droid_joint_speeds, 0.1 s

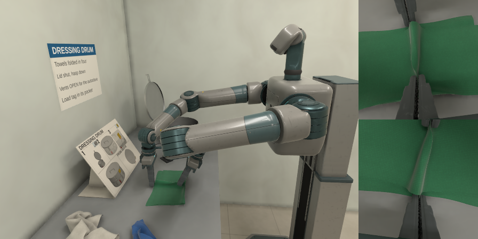R joints 85 4 -108 65 -87 72 -121, 684 32 19, 0 0 -100, -4 100 0, 2. L joints 85 16 -115 121 -134 81 118, 539 25 24, 46 1 -89, 4 -100 1, 3. Torso joints 713. Base. Camera 384 977 667, 14 -94 -31, -99 -14 -4

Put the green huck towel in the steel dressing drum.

[0.23, 0.04, 0.18, -0.07, 0.34, 0.38, 0.05, 0.96, 0.41, 0.20, 0.24, 0.12, 0.68, -0.20, -0.49, 1.00, 0.021, 0.000, 0.000, 0.00]
